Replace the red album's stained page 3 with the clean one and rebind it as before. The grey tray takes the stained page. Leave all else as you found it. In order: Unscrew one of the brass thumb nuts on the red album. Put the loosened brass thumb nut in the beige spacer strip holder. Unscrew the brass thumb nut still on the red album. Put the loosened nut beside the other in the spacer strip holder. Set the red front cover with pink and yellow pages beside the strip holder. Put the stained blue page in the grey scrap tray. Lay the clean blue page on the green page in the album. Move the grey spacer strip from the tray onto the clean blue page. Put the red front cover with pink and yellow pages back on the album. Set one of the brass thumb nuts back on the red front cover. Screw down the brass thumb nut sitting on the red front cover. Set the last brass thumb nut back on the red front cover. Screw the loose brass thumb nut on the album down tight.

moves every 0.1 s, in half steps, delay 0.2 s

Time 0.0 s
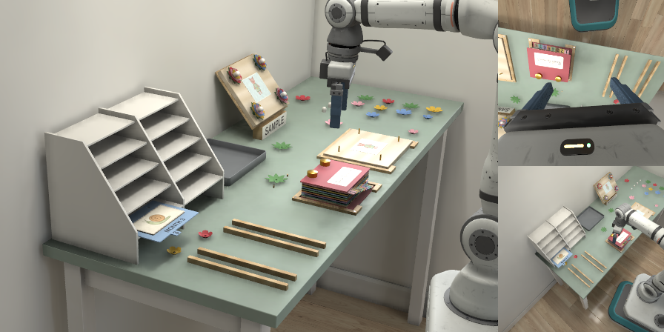C523 R553649667500600500479500402110e627587613

hold
B497500498
B490500495
B480500488
B469501480
B461501473
B454501469
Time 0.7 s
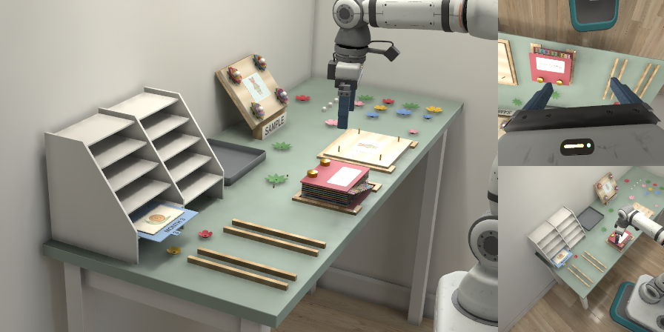C523 R561649667500600500477500403110e635587611

B449501464
R502500500 B446502460
B446502458
R500500502 B448502458
B452503460
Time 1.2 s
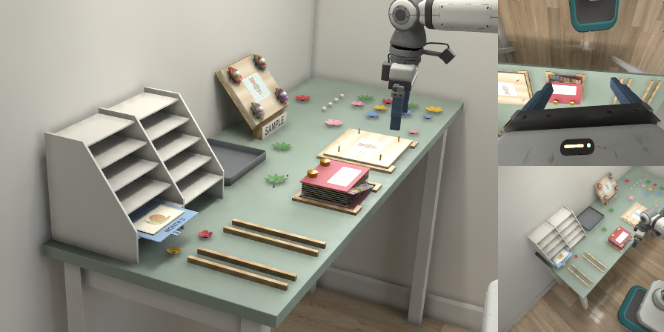C523 R592649667500600500469500405110e660587605

B459503465
B467503471
B477503480
B487504489
R496502500
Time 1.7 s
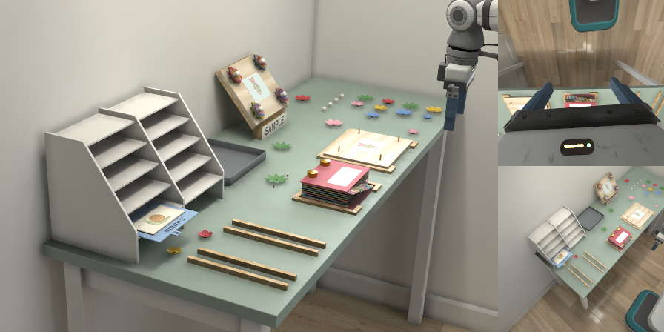C523 R619649668500600500460500408110e680587600

hold
hold
hold
R490504502500506500500 B500500500
R476512508500514500490
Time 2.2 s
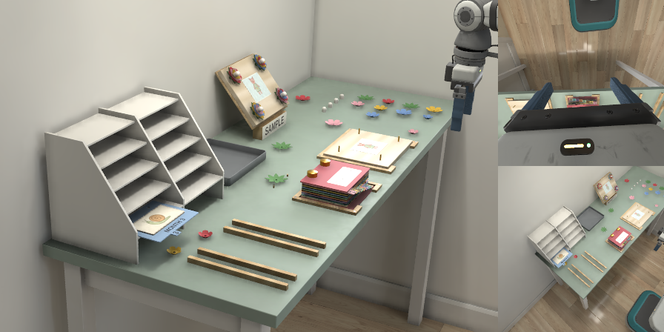C523 R620649668500600500460500408110e681587600

R456522517500526500500
R438530523500538500479
R416542529500550500500
R400550533500560500481
R395552536500564500500
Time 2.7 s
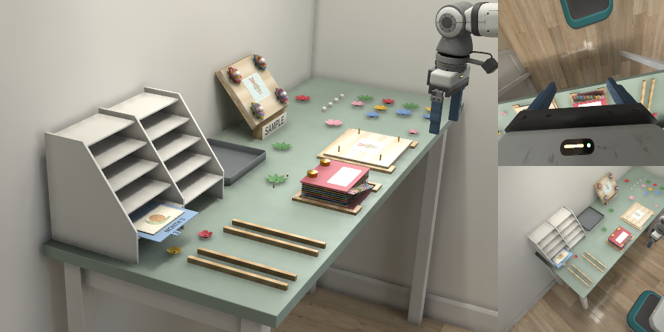C523 R607655673501600500436500423089e672588609

R393552536500566502486
R393554536500566502500
R393554538500566502486
R393554538500566502500
R393552538502566502486
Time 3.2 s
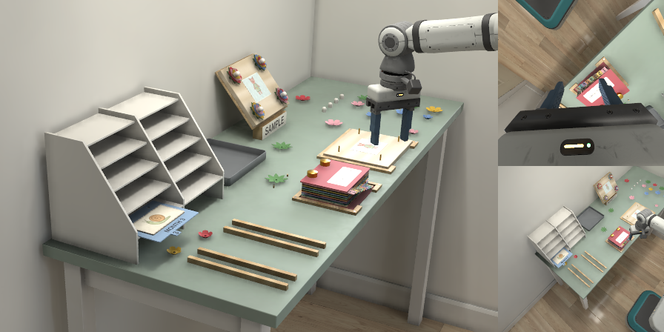C523 R578669683501600499404501473057e649596626

R393552538502564502500
R397552536500562502490
R410546531500556502500
R426536525500546500497
R448524519500532500500
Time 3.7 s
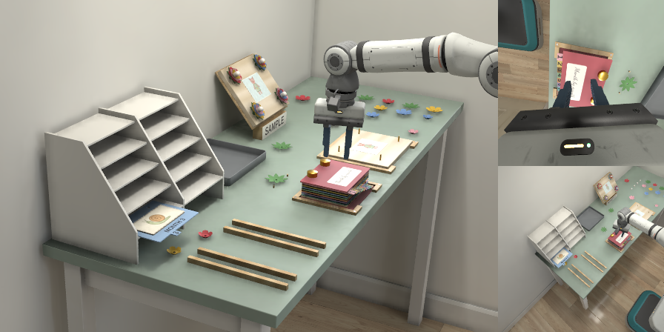C523 R550683693500600500406501533033e626614639

R468516512500520502500
R486506504
hold
R500498500
hold
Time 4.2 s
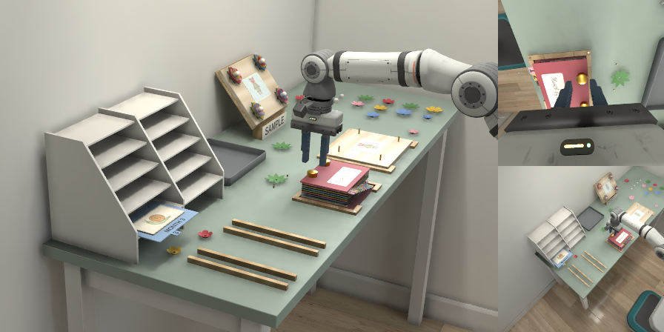C523 R544686695500600500410500544033e619622643

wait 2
R500506500
R498516502500502500500
R498528502
R498534500
R500528500500500498500
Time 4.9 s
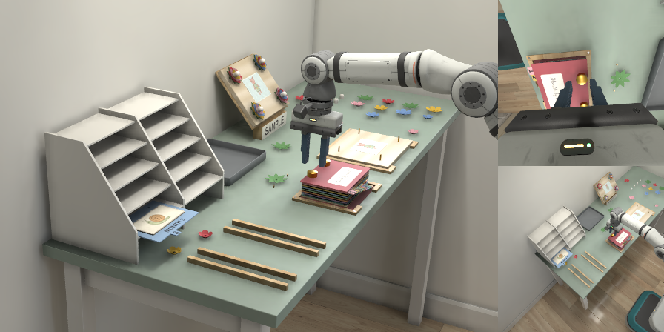C523 R543688696500600500411500545033e619623643

R500520500
hold
hold
R500500500
hold
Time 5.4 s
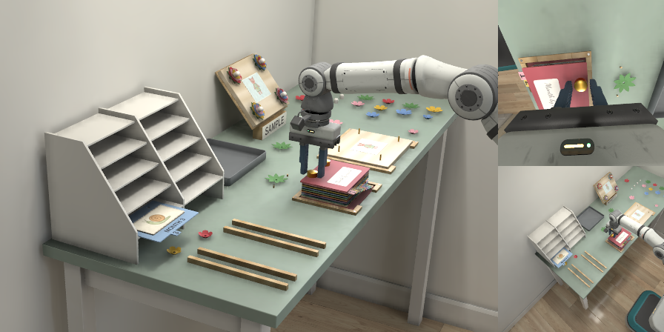C523 R543694696501600500411501545033e618624643

R500500500500500500467
hold
hold
hold
R502500500500492500500
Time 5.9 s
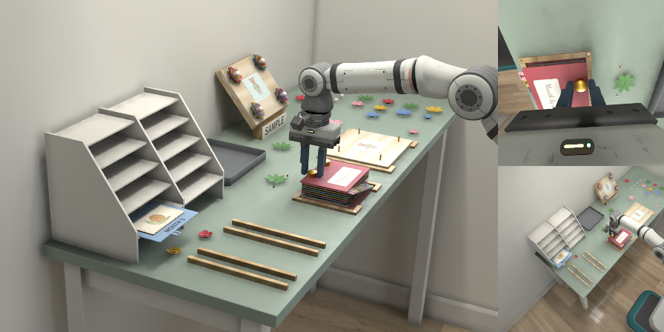C523 R543694696501600500411501545024e618624643

R502500500500452500500
R500500500500408500500
R500500500500384502500
R500500500500380502500
R500500500500380500500
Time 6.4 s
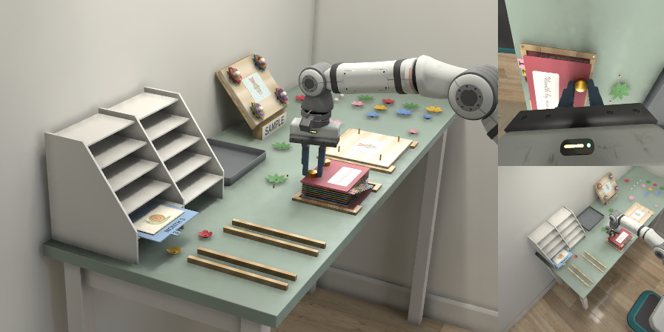C523 R543694696501600500400501503024e618624643

R502500500500382500500
R502500500500382500500
R502500500500380500500
R502500500500380500500
R502500500500382500500
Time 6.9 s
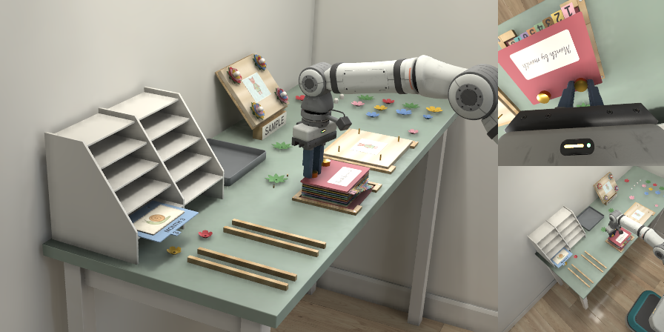C523 R543694695500600500461500408024e618624643

R502500502500382500500
R502500502500380500500
R502500502500380500500
R502500502500380500500
R502500502500382500500
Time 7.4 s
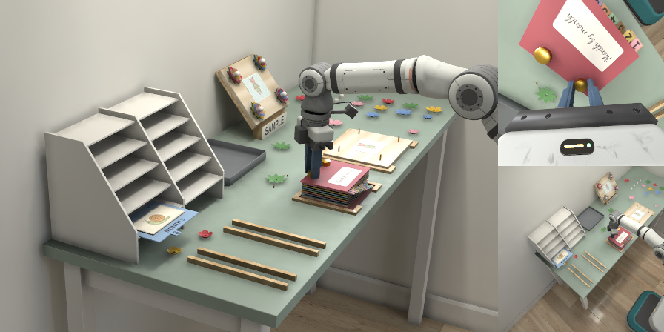C523 R543694695500600500554500416024e618624643

R502500502500382500500
R502500502500382500500
R502500502500380500500
R500500502500380500500
R500500502500388500500
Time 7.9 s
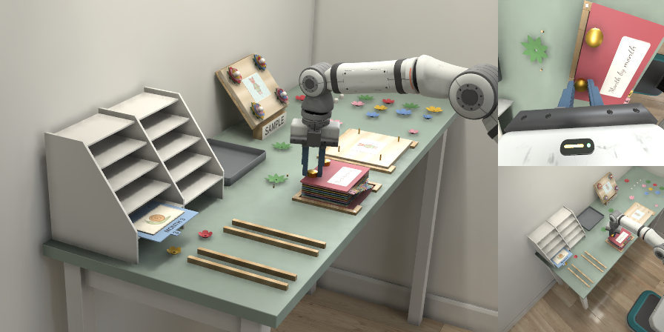C523 R543694695500600500600500508024e618623643

R500500502500430500500
R500500502500474500500
hold
hold
R500500502500500500500
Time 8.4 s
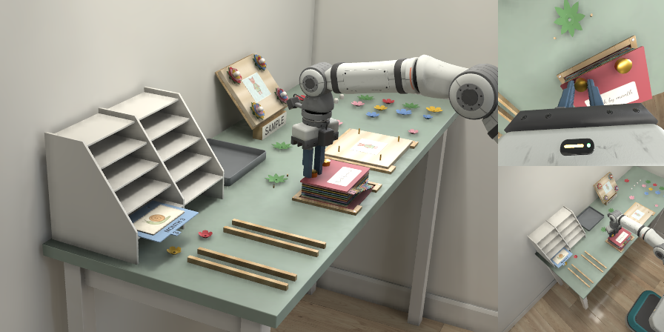C523 R543694695500600500575500567024e618623643

R500500502500500500510
R500500502500500500507
hold
hold
R500498498500524500500
R500498498500570500500
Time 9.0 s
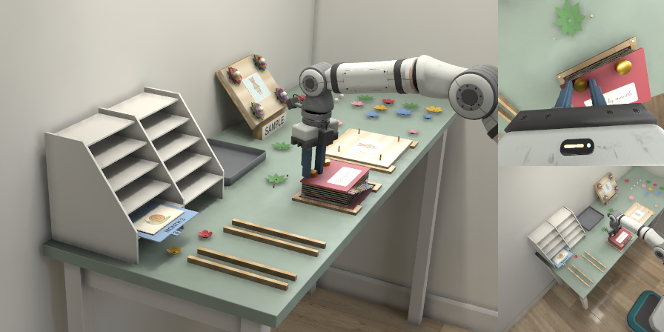C523 R543694696500600500574500567031e618624643

R500500500500606500500
R500500500500620500500
R500500500500624500500
R500498500500624500500
R500498500500622500500
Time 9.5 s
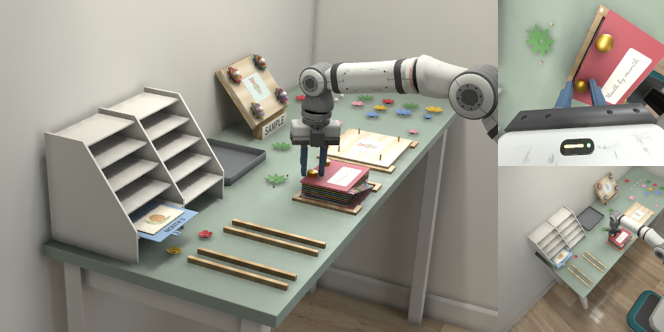C523 R543694696500600500599500485031e618623643

R502500500500622500500
R502500500500624500500
R500500500500624500500
R500498500500622500500
R500500500500622500500
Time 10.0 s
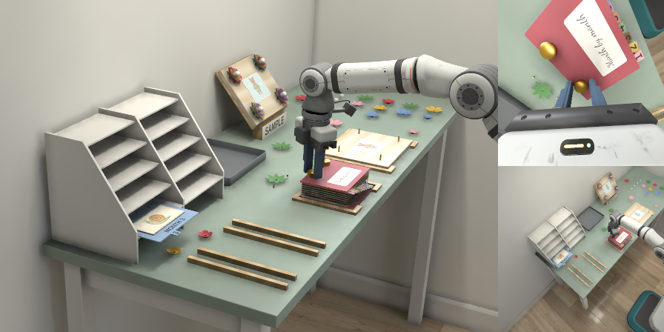C523 R543694696500600500518500402031e618623643

R500498500500622500500
R500500500498624500500
R500500498498624500500
R502500500500622500500
R500500500500622500500
